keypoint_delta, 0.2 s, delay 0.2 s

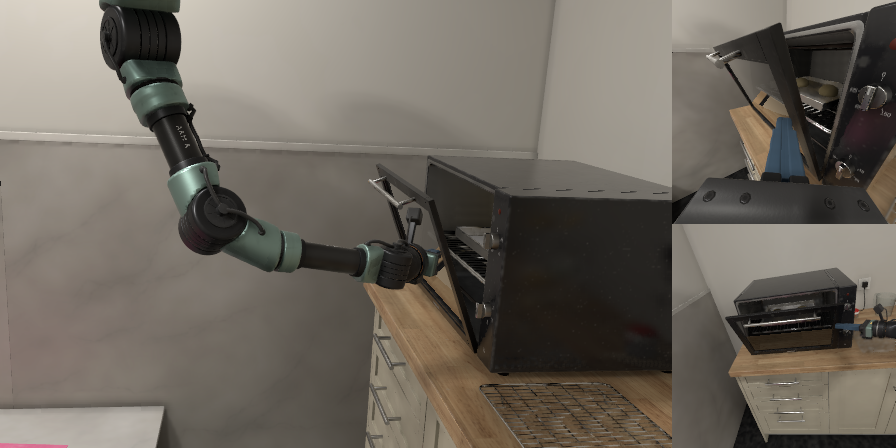R 208 332 1243, 42 14 90, 90 8 -44, 0. Camera 1465, 1 22 98, 100 -5 0

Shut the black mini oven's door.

R530480529558500469558502454
